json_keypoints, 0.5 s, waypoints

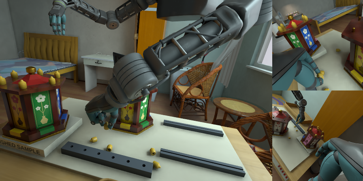R 571 -339 1145, 0 0 -100, 50 87 0, 63, tips 15 8 124, 23 86 125, 6 86 126, -10 40 66. L 562 225 886, -21 -14 -97, -56 83 0, 4, tips 15 -34 124, 15 -61 125, 6 -44 66, -10 -41 58. Base. Camera 727 579 1143, -57 -75 -34, -81 58 8
{"right": {"points": [571.2, -338.8, 1265.4, 550.5, -374.6, 1145.3, 591.7, -302.7, 1145.4], "thumb": [15.2, 8.0, 124.1], "index": [23.4, 85.6, 125.5], "middle": [6.0, 86.2, 125.5], "ring": [-9.9, 39.9, 65.9]}, "left": {"points": [587.0, 242.7, 1002.6, 555.4, 235.3, 886.5, 568.7, 215.5, 886.5], "thumb": [14.7, -33.7, 124.3], "index": [15.5, -60.6, 125.1], "middle": [6.4, -44.4, 65.6], "ring": [-10.2, -40.9, 57.7]}, "base": [0.0, 0.0, 0.000]}

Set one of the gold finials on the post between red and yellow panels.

{"right": {"points": [571.1, -339.0, 1265.5, 550.4, -374.7, 1145.4, 591.7, -302.9, 1145.5]}, "left": {"points": [562.1, 180.3, 1103.7, 530.4, 184.7, 987.6, 534.0, 165.1, 987.6], "thumb": [15.7, -47.7, 119.7], "index": [17.4, -47.2, 120.5], "middle": [6.5, -45.4, 63.1], "ring": [-10.2, -42.3, 55.8]}}
